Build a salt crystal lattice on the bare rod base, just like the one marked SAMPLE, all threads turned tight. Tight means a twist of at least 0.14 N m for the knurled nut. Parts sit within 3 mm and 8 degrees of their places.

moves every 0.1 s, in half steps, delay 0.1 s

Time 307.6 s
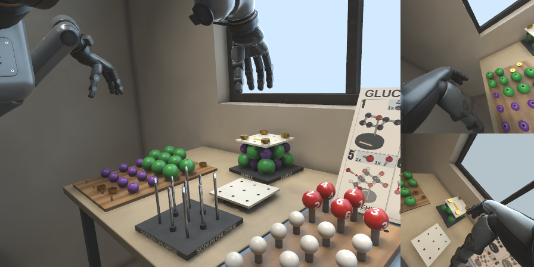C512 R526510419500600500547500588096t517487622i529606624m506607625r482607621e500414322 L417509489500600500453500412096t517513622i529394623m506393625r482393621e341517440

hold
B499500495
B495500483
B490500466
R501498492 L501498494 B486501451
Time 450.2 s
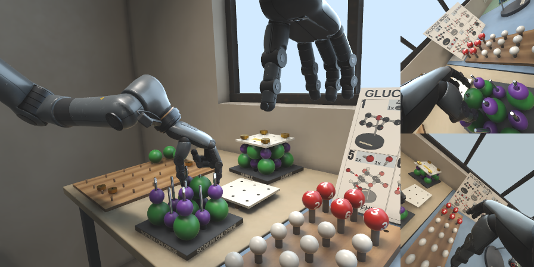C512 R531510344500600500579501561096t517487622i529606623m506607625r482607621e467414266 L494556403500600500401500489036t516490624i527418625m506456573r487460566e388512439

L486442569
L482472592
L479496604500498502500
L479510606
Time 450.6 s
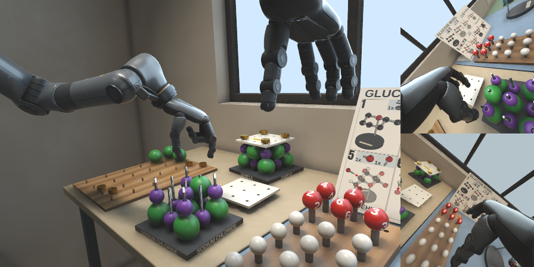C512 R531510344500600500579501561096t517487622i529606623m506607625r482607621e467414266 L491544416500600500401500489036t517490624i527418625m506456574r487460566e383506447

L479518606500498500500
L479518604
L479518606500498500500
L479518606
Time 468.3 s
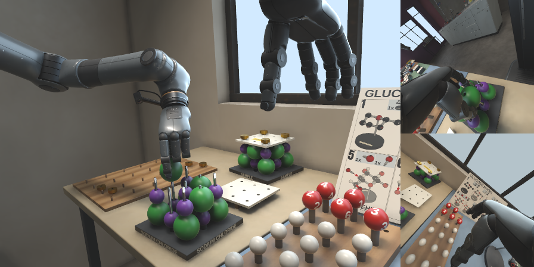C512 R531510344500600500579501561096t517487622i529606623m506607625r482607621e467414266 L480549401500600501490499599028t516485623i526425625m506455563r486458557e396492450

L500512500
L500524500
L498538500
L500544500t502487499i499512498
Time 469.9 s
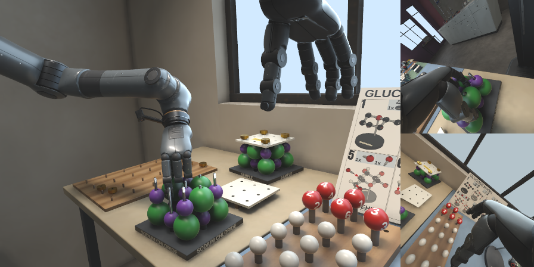C512 R531510344500600500579501561096t517487622i529606623m506607625r482607621e467414266 L479559401500600501490499599036t517490624i527418625m506456571r487459564e396496447

L494436543500498500500r500500501
L492454547498486500500m500500501r500500501e476474528
L494480545498474502500
L493496553500468502500
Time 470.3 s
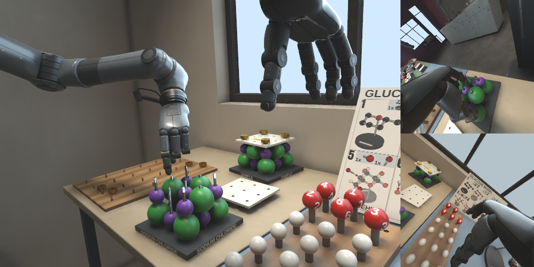C512 R531510344500600500579501561096t517487622i529606623m506607625r482607621e467414266 L479548408501600500486500599036t517490624i527418625m506456574r487460566e393491452

L490502563500466500500
L489508575500464500500
L487510585500462500500
L488510589500462500500
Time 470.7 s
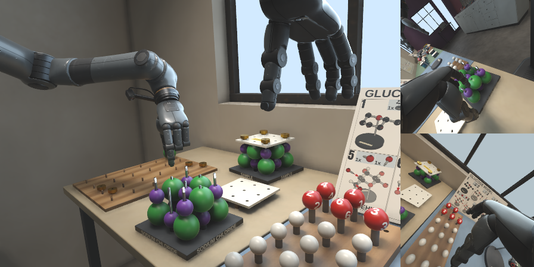C512 R531510344500600500579501561096t517487622i529606623m506607625r482607621e467414266 L477548421500600500461500592036t517490624i527418625m506456575r487460567e383490456

L486510590500464500500
L486510590500464500500
L488510589500464500500
L488512589500462500500e467488509
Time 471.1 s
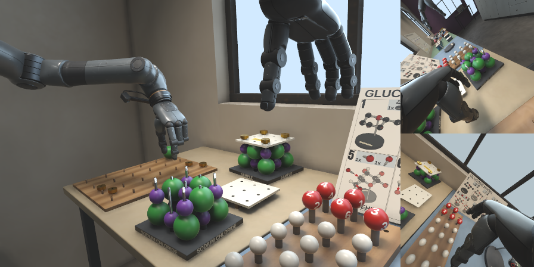C512 R531510344500600500579501561096t517487622i529606623m506607625r482607621e467414266 L474550440500600500438500578036t517490624i527418625m506456575r487460567e374489459

L488510589500462500500
L486510590502464500500
L488510587502464500500
L488510587500464500500
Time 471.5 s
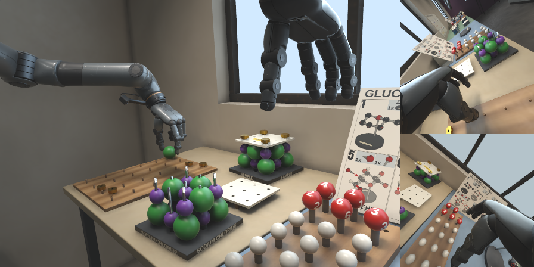C512 R531510344500600500579501561096t517487622i529606623m506607625r482607621e467414266 L471552460500600500418500558036t517490624i527418625m506456575r487460567e368487460

L486510590500464500500
L486510590502464498500
L488510587502464500500
L488508587500462500500
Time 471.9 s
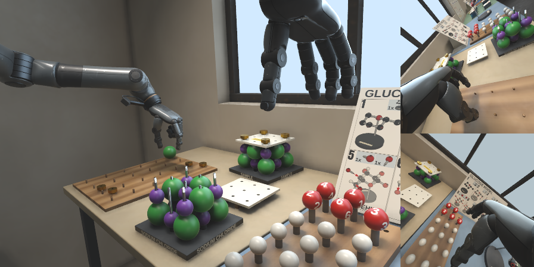C512 R531510344500600500579500561096t517487622i529606623m506607625r482607621e467414266 L468555479500600500406500534036t517490624i527418625m506456575r487460567e365487461

L488508587500462500500
L488510589502464500500e508494501
L488510589502464500500
L488508589502464500500
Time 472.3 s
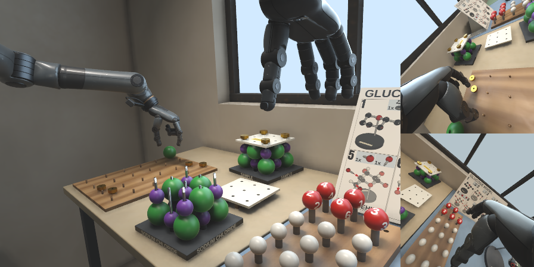C512 R531510344500600500579500561096t517487622i529606623m506607625r482607621e467414266 L465557498500600499400500507036t517490624i527418625m506456575r487460567e366487461

L487510585502464500500
L489508577502464500500
L492510565500468500500
L494518545502480500500
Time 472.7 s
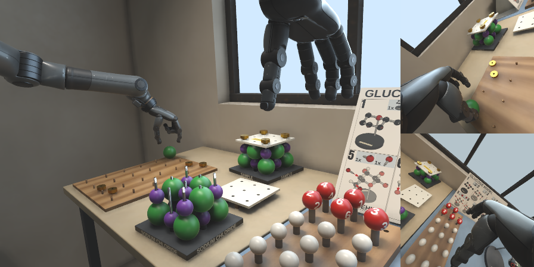C512 R531510344500600500579500561096t517487622i529606623m506607625r482607621e467414266 L462559516500600499402500480036t517490624i527418625m506456575r487460567e371487460

L496524526
L499518510
hold
L500500500500500500500
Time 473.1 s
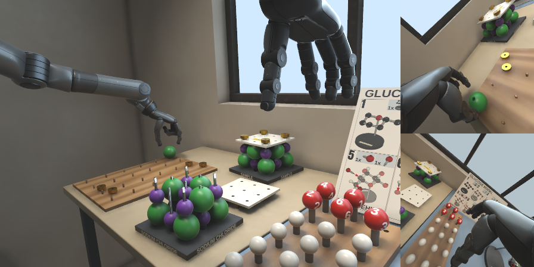C512 R531510344500600500579501561096t517487622i529606623m506607625r482607621e467414266 L461563523500600500404500471036t517490624i527418625m506456575r487460567e376489459

hold
hold
L500518498
L498536496t500498500i500502500
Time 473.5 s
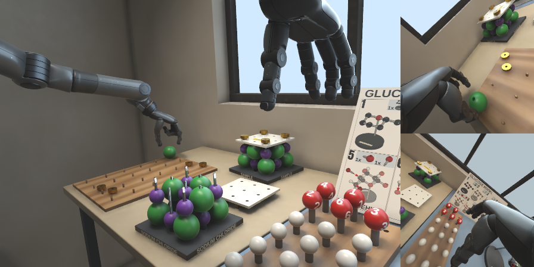C512 R531510344500600500579500561096t517487622i529606623m506607625r482607621e467414266 L461563523500600500404500471036t517490624i527418625m506456575r487460567e377489459

L500542496t500496500i499504500
L500538498
L500522500t500496500i499505500
L500508500t500497500i499505500
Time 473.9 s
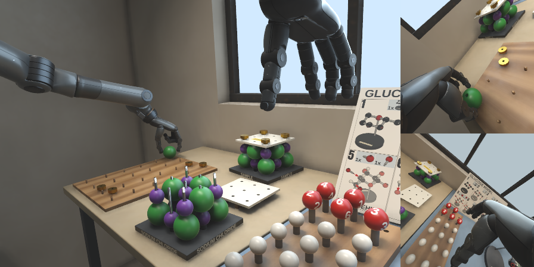C512 R531510344500600500579501561096t517487622i529606623m506607625r482607621e467414266 L461571522500600499404500471032t517487624i526421625m506456575r487460567e381492456

Lt500497500i499506500
Li500504499
Lt501491499i499509498m500500498r500500498
Lt502485498i499514497m500500497r500500497
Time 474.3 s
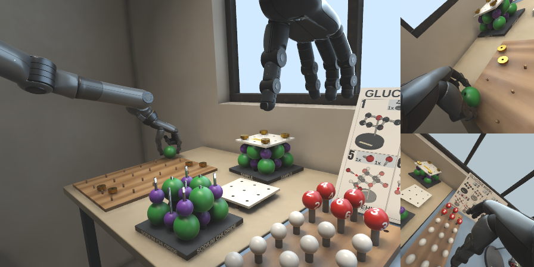C512 R531510344500600500579500561096t517487622i529606623m506607625r482607621e467414266 L461572522500600500404500471029t516486624i526424625m506456575r487460567e382492456

L500496500t502484498i499514497
L500480500t502482497i499516496m500500497r500500497
L500462496m500500497r500500497
L503452470500504500500i499516497m500500497r500500497e442476521
